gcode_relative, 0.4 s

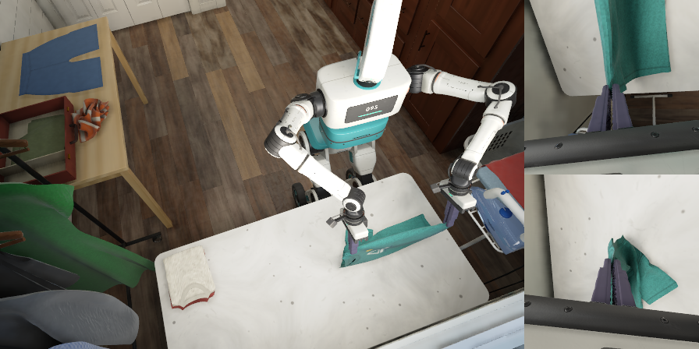R 588 -223 903, 34 0 -94, -94 0 -34, 4. L 589 158 902, 34 0 -94, -94 0 -34, 5. Base. Camera 899 -561 2115, -51 7 -86, 26 96 -7

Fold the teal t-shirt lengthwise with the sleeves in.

T1 G91 G1 X5.9 Y-0.4 Z0.9 A0.0 B-0.4 C0.0 S0.0
T2 G91 G1 X3.9 Y-0.4 Z0.8 A-0.1 B-0.5 C0.0 S6.6
